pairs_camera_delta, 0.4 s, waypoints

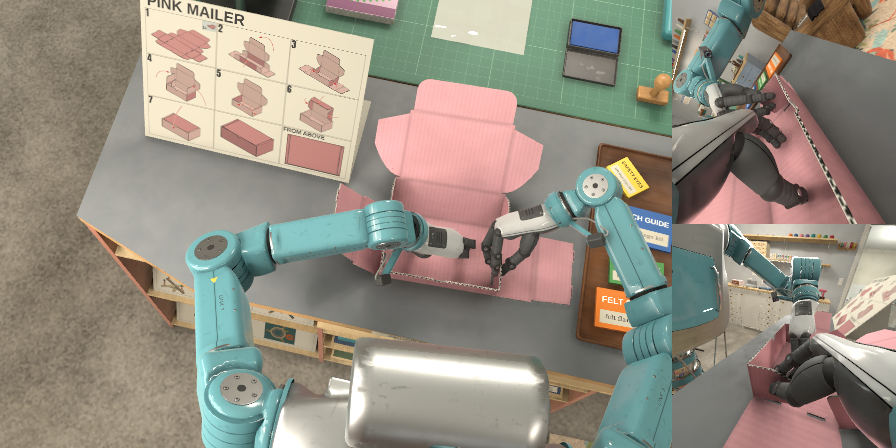R 293 77 1305, -25 80 55, -96 -26 -6, 0, tips 18 39 124, 26 50 126, 4 51 126. L 188 51 1347, 2 16 99, -100 -3 3, 71, tips 11 -3 124, 19 -90 125, 4 -89 125. Base. Camera 1283, 1 -38 -93

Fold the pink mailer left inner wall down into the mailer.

R: position x=+2 y=-1 z=+4 rotation rx=+3.1 ry=+0.9 rz=-1.4 grip=+1 thumb thumb_x=-4 thumb_y=+20 thumb_z=-9 index index_x=-7 index_y=-13 index_z=-7 middle middle_x=+1 middle_y=-9 middle_z=-5 | L: position x=-3 y=+6 z=+14 rotation rx=-0.9 ry=+0.2 rz=+0.3 grip=-3 thumb thumb_x=+4 thumb_y=-3 thumb_z=+0 index index_x=+2 index_y=+1 index_z=+0 middle middle_x=+0 middle_y=+1 middle_z=+0 | base forward=+0 left=+0 turn_left=+0.0
